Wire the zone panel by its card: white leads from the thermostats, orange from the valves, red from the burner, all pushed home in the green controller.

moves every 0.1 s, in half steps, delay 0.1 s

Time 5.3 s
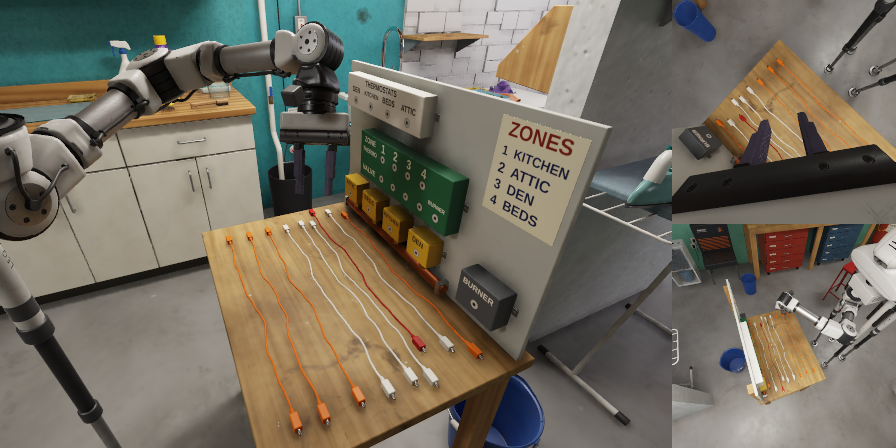C532 R495568386499590456400502507038e414529444

R561550474485464498500
R561550474485464498500
R561550474485464498500
R561550474485464498500
R561548474484464497500
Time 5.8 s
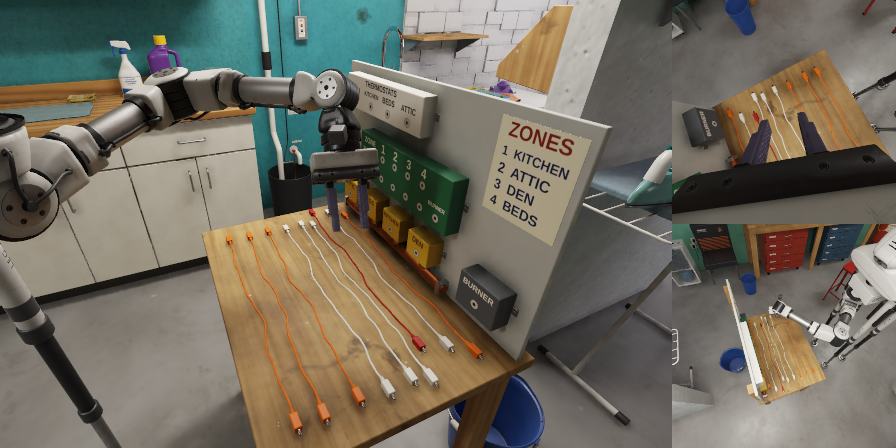C532 R511581379515583446403501475038e420537444

R562550476486464496500
R562550478487464493500
R562550478489464491500
R562548478488464489500
R562548478489464487500
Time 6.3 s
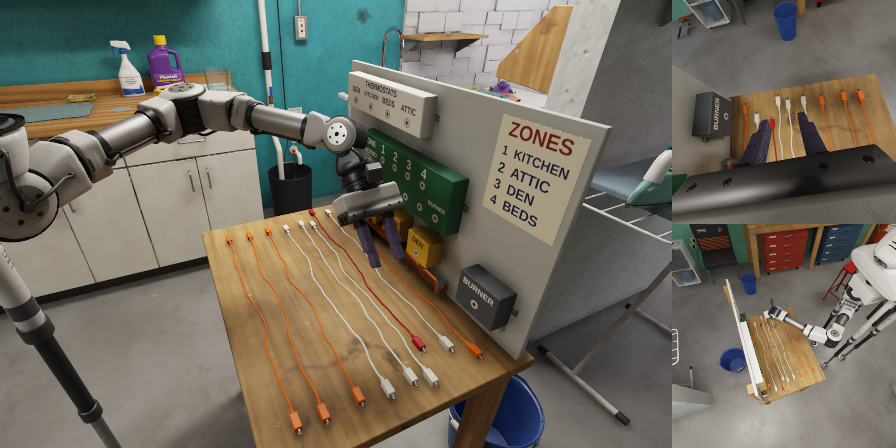C532 R527594373537575445416501446038e425544443

R563548480489464487500
R564550484490464488500e531488480
R563550488490464488500e536478474
R558548492492466488500
R553546496492468488500e546460458
